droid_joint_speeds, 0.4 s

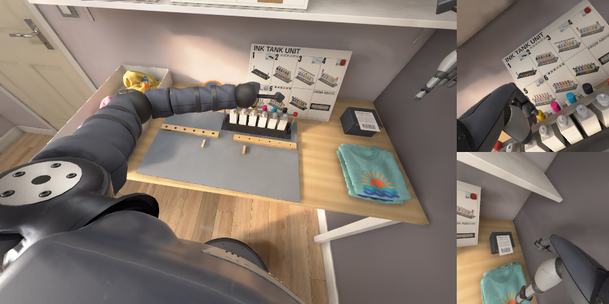R joints 97 34 -81 72 -122 87 -118, 700 -259 343, 0 0 -100, 89 -46 0, 96, tips 15 -12 123, 21 106 124, 4 106 125, -13 107 122, -28 104 102. L joints 64 39 -76 95 17 -69 83, 671 195 140, 32 -1 -95, -91 -28 -30, 0, tips 21 -44 80, 17 -48 124, 6 -44 75, -10 -40 66, -22 -39 60. Torso joints 720. Base. Head 27 56. Camera 113 33 619, 50 25 -83, 46 -89 0

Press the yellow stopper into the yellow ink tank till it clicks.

[0.00, -0.02, 0.00, -0.04, 0.00, -0.01, -0.01, 0.00, 0.000, 0.000, 0.000, 0.000, 0.000, 0.000, 0.000, 0.000, 0.000, 0.000, 0.000, 0.000, 0.000, 0.000, 0.000, -0.08, -0.03, -0.01, -0.08, -0.07, 0.08, 0.03, 1.00, 0.000, 0.000, 0.000, 0.001, -0.001, -0.001, 0.000, 0.000, 0.000, 0.000, 0.000, 0.000, 0.000, 0.000, 0.000, 0.000, 0.000, 0.000, 0.000, 0.00, 0.00]
